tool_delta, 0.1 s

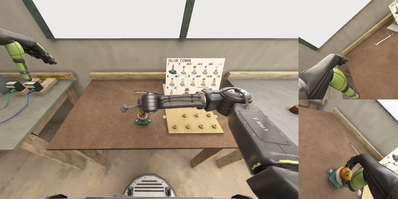R -39 475 353, -1 100 2, -25 -2 97, 36, tips 15 21 124, 24 72 125, 6 72 125, -10 43 56, -22 42 51. L -389 182 330, 0 100 0, 0 0 -100, 96, tips 15 12 123, 21 -106 124, 4 -106 125, -13 -107 122, -28 -104 102. Base. Head 0 46. Camera 562, 0 72 69, 100 0 0

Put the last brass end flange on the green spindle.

R500501501500500500485t501511498i499495499m500495499r500500500l500500500 L500500500500500500500 B500500500
